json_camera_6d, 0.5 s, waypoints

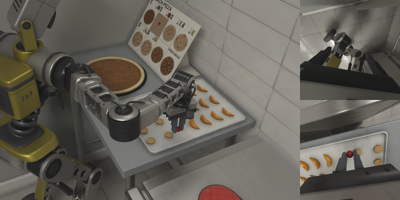R 102 103 1191, -4 79 62, -88 27 -39, 20. L -495 41 1601, 13 87 47, 99 -14 0, 110. Base. Camera 1722, 4 -79 -62
{"right": {"position": [0.102, 0.103, 1.191], "rotation": [0.473, 0.557, -0.682, -0.880, 0.265, -0.394], "gripper": 0.020}, "left": {"position": [-0.495, 0.041, 1.601], "rotation": [-0.062, -0.465, 0.883, 0.990, -0.141, -0.004], "gripper": 0.110}, "base": [0.000, 0.000, 0.000]}

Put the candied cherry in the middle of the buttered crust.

{"right": {"position": [-0.015, -0.013, 1.312], "rotation": [0.473, 0.557, -0.682, -0.880, 0.264, -0.395], "gripper": 0.018}, "left": {"position": [-0.495, 0.041, 1.601], "rotation": [-0.062, -0.464, 0.883, 0.990, -0.141, -0.004], "gripper": 0.110}, "base": [0.000, 0.000, 0.000]}
